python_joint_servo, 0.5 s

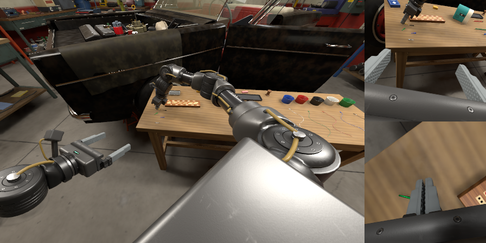R joints 76 35 -73 62 -68 -15 85, 712 -324 24, 37 14 -92, 40 -91 2, 3. L joints 60 28 -51 137 -63 -31 -73, 444 -18 209, 37 -83 -41, -91 -42 4, 110. Torso joints 587. Camera 113 -51 563, 53 -43 -73, -64 -77 0
right.servo_j([1.329, 0.609, -1.275, 1.076, -1.192, -0.257, 1.486])
right.gripper.move(0.003)
left.servo_j([1.055, 0.488, -0.881, 2.391, -1.100, -0.546, -1.282])
left.gripper.move(0.110)
torso.move(0.587)

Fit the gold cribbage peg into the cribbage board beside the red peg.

right.servo_j([1.600, 0.640, -1.778, 1.063, -1.268, 0.290, 0.682])
right.gripper.move(0.000)
left.servo_j([1.056, 0.488, -0.881, 2.391, -1.100, -0.545, -1.280])
